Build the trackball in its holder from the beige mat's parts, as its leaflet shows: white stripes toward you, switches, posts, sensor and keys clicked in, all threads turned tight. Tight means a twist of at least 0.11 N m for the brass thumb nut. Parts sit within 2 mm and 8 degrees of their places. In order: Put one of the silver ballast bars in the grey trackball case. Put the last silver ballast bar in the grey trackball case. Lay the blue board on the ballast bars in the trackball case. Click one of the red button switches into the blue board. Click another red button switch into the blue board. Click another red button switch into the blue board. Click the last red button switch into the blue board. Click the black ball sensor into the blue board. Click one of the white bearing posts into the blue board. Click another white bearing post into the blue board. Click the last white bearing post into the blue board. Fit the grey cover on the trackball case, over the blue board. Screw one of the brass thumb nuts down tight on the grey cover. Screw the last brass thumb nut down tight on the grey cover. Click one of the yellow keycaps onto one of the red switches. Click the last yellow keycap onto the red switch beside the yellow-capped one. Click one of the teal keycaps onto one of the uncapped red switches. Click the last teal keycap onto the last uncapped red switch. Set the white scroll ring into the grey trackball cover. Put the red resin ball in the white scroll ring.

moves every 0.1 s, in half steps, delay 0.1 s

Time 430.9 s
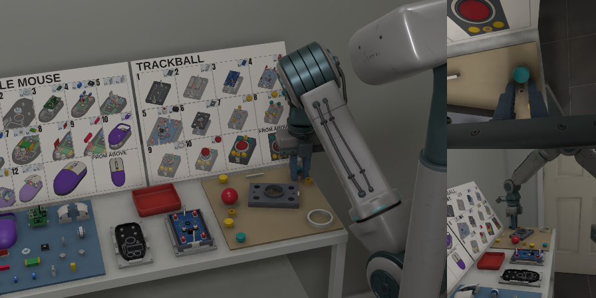C532 R544754619500600500599500516018e536648545

hold
hold
hold
R500498500500500500492
hold
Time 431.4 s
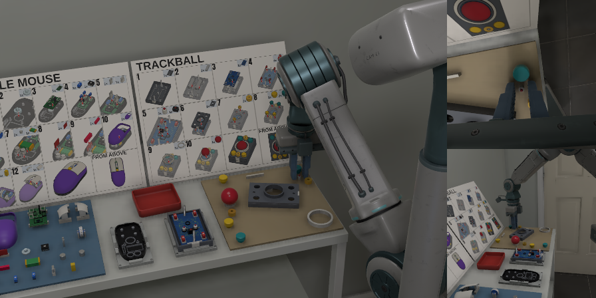C532 R544754619500600500599500516018e536647545

hold
hold
R501500499500500500491
hold
R500500500
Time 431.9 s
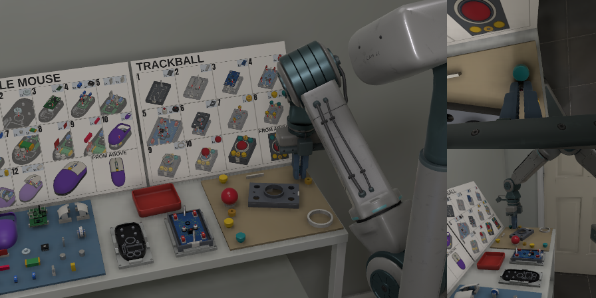C532 R544753619500600500599500516006e537647545

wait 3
R500486500
R499468499
R485444490
R467434476503500500500
R439452455506500500500
